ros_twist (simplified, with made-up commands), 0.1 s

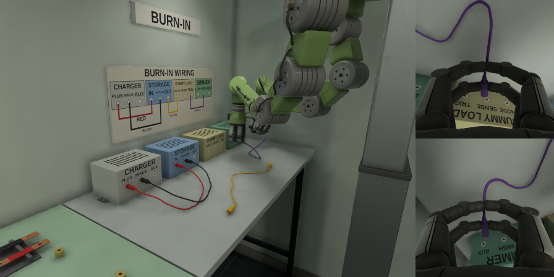R 420 -332 79, 0 0 -100, 28 96 0, 0, tips 18 -7 129, 18 5 130, -18 11 129, -18 -12 129. L 437 -117 78, 0 0 -100, -24 97 0, 0, tips 19 7 130, 18 -5 131, -18 -12 129, -18 11 129. Base. Camera -92 898 397, 55 -80 -25, -82 -57 1

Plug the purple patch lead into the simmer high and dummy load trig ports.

right_twist: {linear: {x: 0.061, y: 0.035, z: -0.022}, angular: {x: 0.01, y: -0.02, z: 0.69}}
right_gripper: {position: 0.000}
right_thumb: {thumb_x: 0.000, thumb_y: 0.000, thumb_z: 0.000}
right_index: {index_x: 0.000, index_y: 0.000, index_z: 0.000}
right_middle: {middle_x: 0.000, middle_y: 0.000, middle_z: 0.000}
right_ring: {ring_x: 0.000, ring_y: 0.000, ring_z: 0.000}
left_twist: {linear: {x: 0.029, y: -0.067, z: -0.028}, angular: {x: -0.06, y: -0.04, z: -0.60}}
left_gripper: {position: 0.000}
left_thumb: {thumb_x: 0.000, thumb_y: 0.000, thumb_z: 0.000}
left_index: {index_x: 0.000, index_y: 0.000, index_z: 0.000}
left_middle: {middle_x: 0.000, middle_y: 0.000, middle_z: 0.000}
left_ring: {ring_x: 0.000, ring_y: 0.000, ring_z: 0.000}
cmd_vel: {linear: {x: 0.000, y: 0.000}, angular: {z: 0.00}}
